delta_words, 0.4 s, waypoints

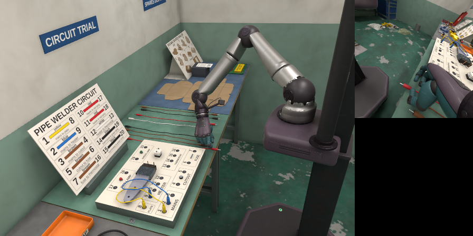R 111 785 1084, 29 96 -8, -24 -1 -97, 9, tips 17 30 107, 18 64 108, 6 43 74, -10 40 66, -21 39 59. Base. Camera 1591, -3 50 87, 100 7 0

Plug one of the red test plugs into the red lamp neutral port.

R right 9 down 30 near 4 cw 3 tipright 3 open 1t500500500i500500500m500500500r500500500l500500501 B500501500
